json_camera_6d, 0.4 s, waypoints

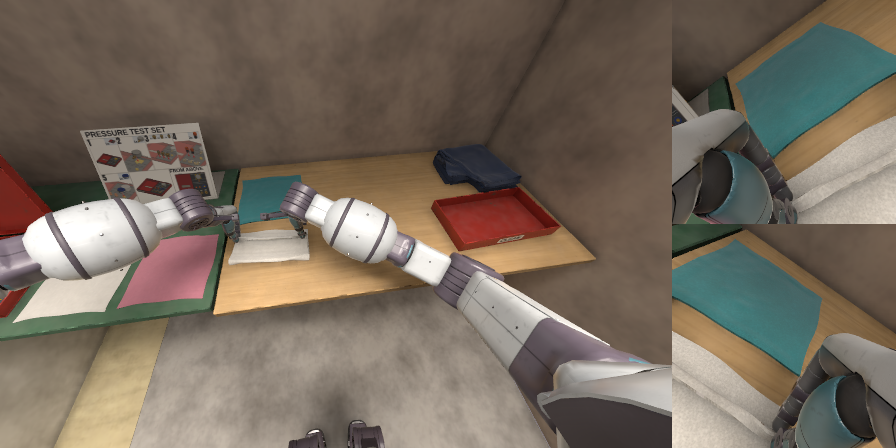R -124 27 827, 2 72 69, -12 -69 72, 0, tips 20 47 154, 26 65 155, 9 56 78. L -356 44 816, 1 72 69, 12 69 -72, 0, tips 22 -51 154, 24 -72 155, 9 -56 78. Base. Camera 698, 0 -64 -77
{"right": {"position": [-0.124, 0.027, 0.827], "rotation": [-0.993, 0.096, -0.075, -0.121, -0.687, 0.717], "gripper": 0.000, "thumb": [0.020, 0.047, 0.154], "index": [0.026, 0.065, 0.155], "middle": [0.009, 0.056, 0.078]}, "left": {"position": [-0.356, 0.044, 0.816], "rotation": [0.992, -0.092, 0.082, 0.123, 0.685, -0.718], "gripper": 0.000, "thumb": [0.022, -0.051, 0.154], "index": [0.024, -0.072, 0.155], "middle": [0.009, -0.056, 0.078]}, "base": [0.000, 0.000, 0.000]}

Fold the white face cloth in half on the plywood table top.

{"right": {"position": [-0.124, 0.025, 0.842], "rotation": [-0.993, 0.095, -0.075, -0.121, -0.724, 0.679], "gripper": 0.000, "thumb": [0.025, 0.079, 0.140], "index": [0.031, 0.034, 0.141], "middle": [0.009, 0.056, 0.078]}, "left": {"position": [-0.358, 0.042, 0.830], "rotation": [0.992, -0.092, 0.083, 0.124, 0.723, -0.680], "gripper": 0.000, "thumb": [0.025, -0.083, 0.140], "index": [0.030, -0.041, 0.141], "middle": [0.009, -0.055, 0.079]}, "base": [0.000, 0.000, 0.000]}
